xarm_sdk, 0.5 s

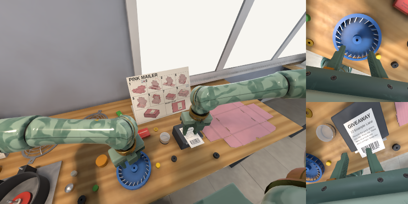R 349 -283 941, 0 1 -100, -24 -97 -1, 41. L 330 -2 916, 0 0 -100, 27 -96 0, 52. Base. Camera 143 -28 1384, 70 -25 -67, -34 -94 0
right.set_servo_cartesian([349.5, -282.9, 940.8, -179.4, -0.1, -13.7])
right.set_gripper_position(313)
left.set_servo_cartesian([329.9, -1.7, 915.6, 180.0, 0.1, 15.4])
left.set_gripper_position(400)
base.move(0.0, 0.0, 0.0)

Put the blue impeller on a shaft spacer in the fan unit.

right.set_servo_cartesian([349.5, -282.7, 940.8, -179.4, -0.1, -13.7])
left.set_servo_cartesian([329.2, -1.8, 864.8, 180.1, -0.5, 15.5])
base.move(-0.1, -0.3, 0.0)
